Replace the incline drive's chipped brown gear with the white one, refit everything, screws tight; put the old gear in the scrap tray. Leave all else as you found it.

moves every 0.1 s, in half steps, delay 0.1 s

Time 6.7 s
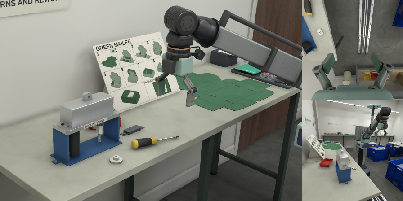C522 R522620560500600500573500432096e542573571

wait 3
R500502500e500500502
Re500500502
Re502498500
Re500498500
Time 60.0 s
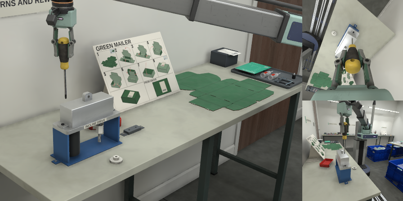C522 R435603607500600500403500523031e460550611

R490544490500638500500
R495536495500626500500
R498526498500604500500
R500518500500572500500
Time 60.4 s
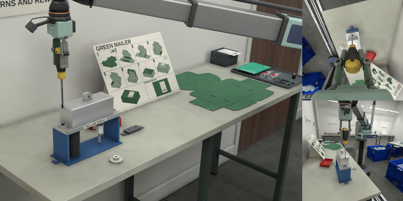C522 R434610605500600500443500582031e458557609

R500510500500542500500
hold
hold
hold
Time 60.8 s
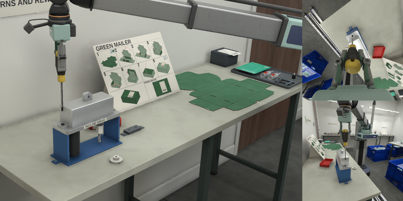C522 R434612605500600500465500594031e458559609

R500498500
R500502500
R500518500
R502536502
R502546502
R500544502
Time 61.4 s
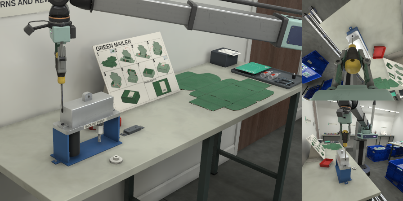C522 R434614605500600500466500594031e458561609

R500538500
R500532500
R500524500
R500516500
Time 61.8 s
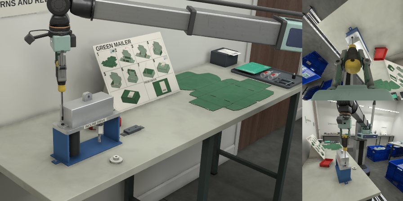C522 R434621605500600500466500594031e458567609

R500514500
R500512500
hold
hold
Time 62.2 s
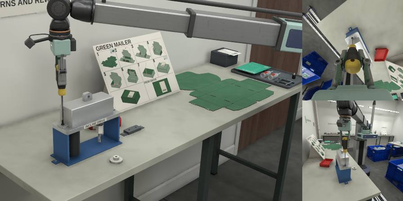C522 R434624605500600500466500594031e458570609

R500504498500452500500
R498504498500402500500
R500504498500362500500
R500504498500346500500
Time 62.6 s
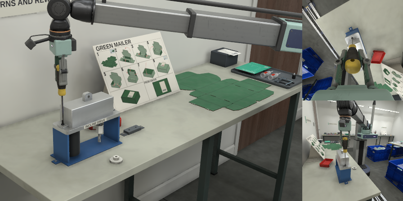C522 R434624605500600500448500585031e458570609

R500504498500342500500
R500502498500342500500
R500502498500342500500
R500502498500342500500
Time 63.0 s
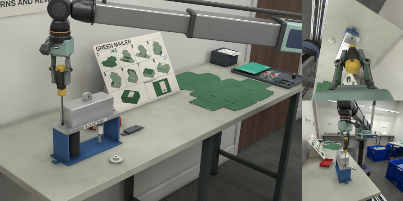C522 R434624605500600500401500516031e458570608

R502502500500340500500
R502502500500340500500
R502502500502340500500
R502502500502342500500
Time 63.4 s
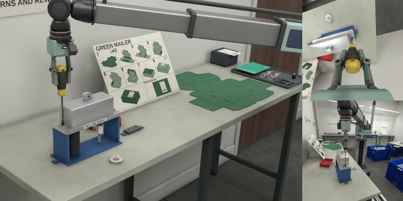C522 R434624604500600499425499434031e458570608

R502502502502342500500
R502502502502342500500
R499502504502340500500
R499502504502340500500
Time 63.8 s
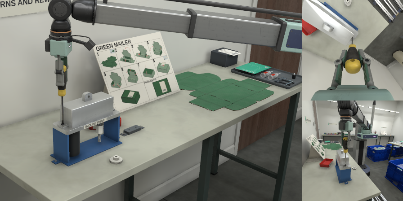C522 R434624604500600499503499400031e459570608

R499502504502342500500
R499502504502342500500
R499502504502342500500
R499502504502340500500
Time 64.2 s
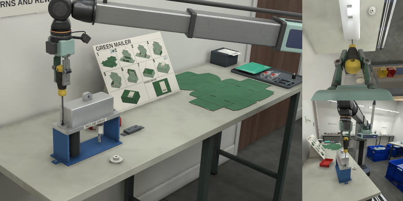C522 R434624605500600499579499438031e459570609

R498502502502340502500
R498502502502340502500
R498502502500342502500
R498502502500350500500
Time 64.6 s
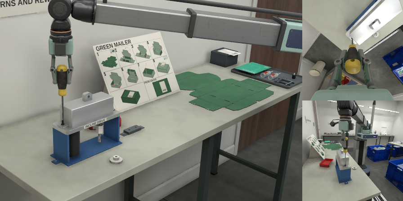C522 R434624605500600500598500522031e459570609

R498494502500390500500
R498488500500446500500
R500486500502524500500
R502488500502588500500
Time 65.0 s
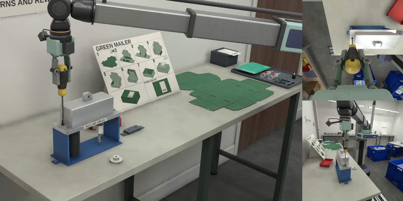C522 R434624605500600500563500578031e458569609

R502496498500630500500
R502500498500648500500
R502500498500654500500
R500498498500656500500
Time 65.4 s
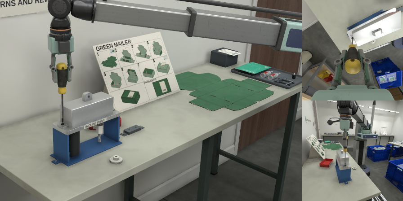C522 R434622605500600500595500531031e459568609

R500498498500656500500
R500498498500656500500
R500500498500656500500
R500500498500656500500
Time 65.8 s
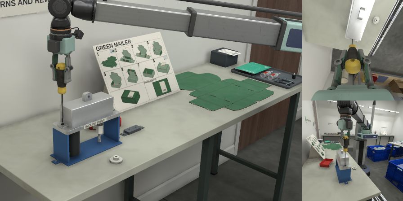C522 R434622605500600500585500448031e459568608

R498500498500656500500
R498500498500656500500
R498500500500656500500
R498500500500656500500
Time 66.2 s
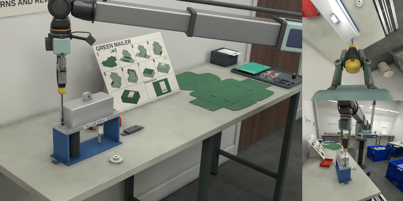C522 R434622605500600500516500401031e459568608

R498500500500658500500
R498498500500658500500
R498498500500658500500
R498498502500656500500
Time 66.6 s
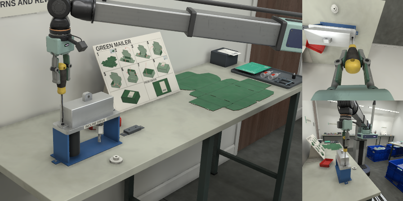C522 R434622604500600500434500425031e458568608

R500500502500656500500
R500500502500656500500
R500500502500656500500
R500500502500648500500
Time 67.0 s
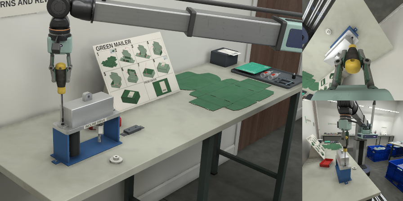C522 R434622605500600500400500501031e458568608

R500506502500608500500
R500514500500554500500
R500514500500478500500
R500508498500414500500
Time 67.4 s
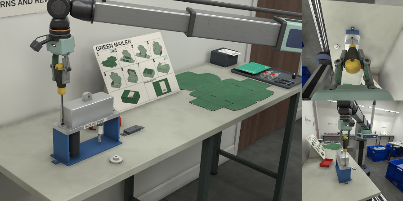C522 R434623605500600500422500562031e458569608

R500504498500370500500
R500502498500352500500
R502502498500346500500
R502502500500344500500
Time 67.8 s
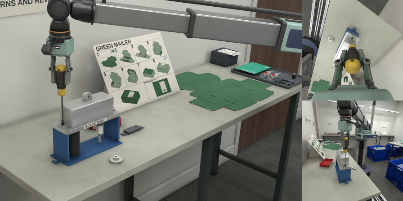C522 R434624605500600500401500510031e458570608

R502502500500342500500
R502502500502342500500
R502502500502344500500
R502502500502344500500
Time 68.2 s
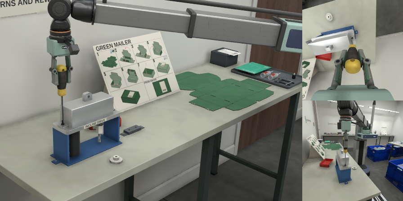C522 R434624604500600499428499431031e459570608

R500502502502344500500
R500502502502344500500
R500502502502344500500
R500502502502342500500
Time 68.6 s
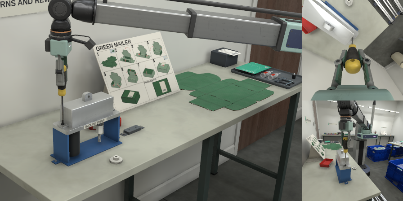C522 R434624604500600499506499400031e459570608

R499502504502342500500
R499502504502342500500
R499502504502344500500
R499502504502344500500
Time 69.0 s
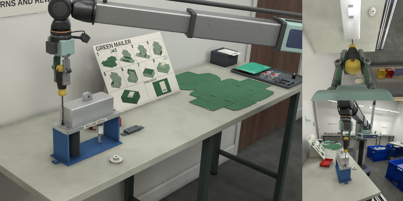C522 R434624605500600499580499441031e459570608

R498502502500344500500
R498502502500344500500
R498502502500344500500
R498502502500350502500
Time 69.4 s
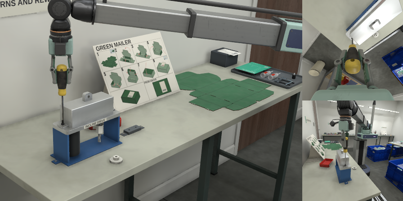C522 R434624605500600500597500523031e458570609

R500502500500390500500
R500502500
hold
R500502500
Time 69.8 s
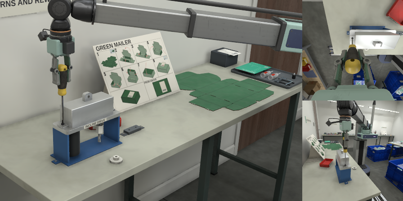C522 R434624605500600500562500578031e458570609

R500502500500498500500
hold
hold
hold
R500496500
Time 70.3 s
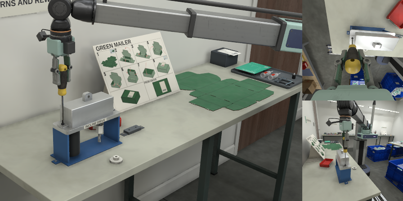C522 R434624605500600500560500580031e459570609

R500490500500508500500
R500488500500548500500
R502490500500596500500
R502496498500632500500
R502498498500650500500
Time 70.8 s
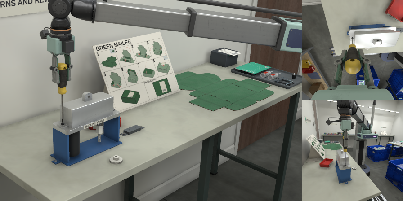C522 R434622605500600500575500566031e459569609

R500498498500654500500
R500498498500656500500
R500500498500656498500
R500500498500656498500
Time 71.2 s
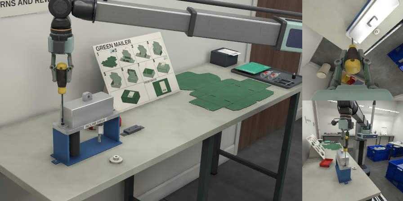C522 R434622605500600500599500489031e459568609

R500500498500656500500
R500500498500656500500
R498500498500656500500
R498500498500658500500
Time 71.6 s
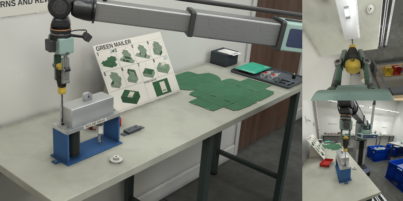C522 R434622605500600500556500417031e459568608

R498500500500658500500
R498500500500658500500
R498498500500656500500
R498498500500656500500
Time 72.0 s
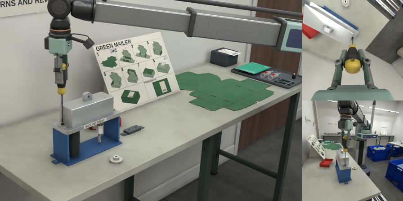C522 R434623604500600500472500404031e458568608

R498498502500656500500
R500500502500656500500
R500500502500656500500
R500500502500656500500
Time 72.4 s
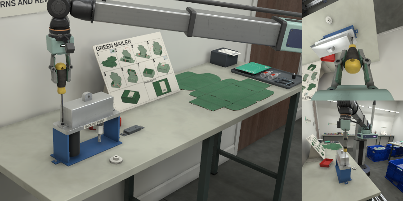C522 R434622605500600500409500459031e458568608

R500500502500658500500
R500500502500650500500
R500506502500608500500
R500514500500554500500
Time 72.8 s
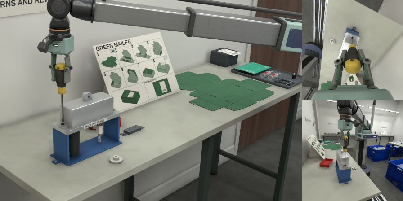C522 R434623605500600500410500543031e458568608

R500514500500476500500
R500508498500412500500
R500504498502370500500
R500504498502350500500
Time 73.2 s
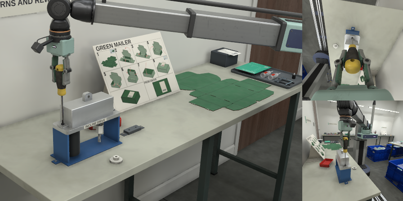C522 R434624605500600499413500549031e458570609

R500504498502344500500
R500504500500342500500
R500504500500342500500
R502504500500342500500
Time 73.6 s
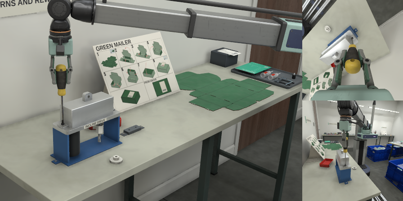C522 R434624604500600500405500468031e458570608

R502504500502342500500
R502504500502340500500
R502504502502340500500
R500504502502340500500
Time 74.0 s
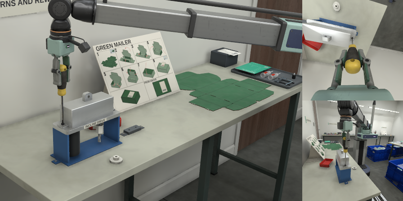C522 R434624604500600500463500407031e459570608

R500504502502342500500
R500504502502342500500
R499504504502342500500
R499504504502342500500
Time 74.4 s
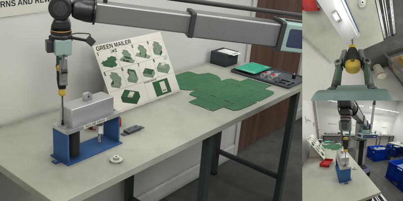C522 R434624604500600500547500412031e459570608

R499504504502340500500
R497504504502340500500
R497504504502340500500
R497504504500342500500
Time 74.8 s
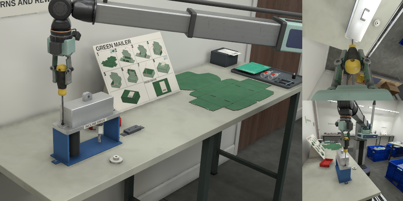C522 R434624605500600500598500479031e459570609

R498504502500342500500
R498502502500350500500
R498496500502390500500
R500490500502444500500
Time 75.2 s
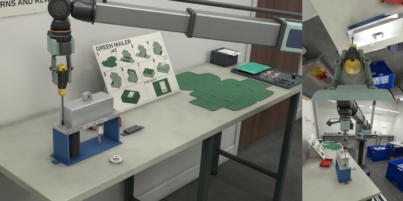C522 R434624605500600499580500560031e458570609

R500488500500522500500
R502490500500586500500
R502496500500630500500
R502500498500648500500
